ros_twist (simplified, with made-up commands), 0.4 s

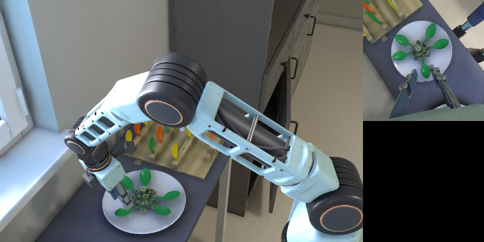R 538 -56 87, -9 -26 -96, -93 36 -1, 41. Base. Camera 81 586 968, 31 -72 -62, -92 -39 0

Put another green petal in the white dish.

twist: {linear: {x: -0.002, y: -0.150, z: 0.115}, angular: {x: 0.21, y: -0.33, z: -0.46}}
gripper: {position: 0.041}
cmd_vel: {linear: {x: 0.000, y: 0.000}, angular: {z: 0.000}}
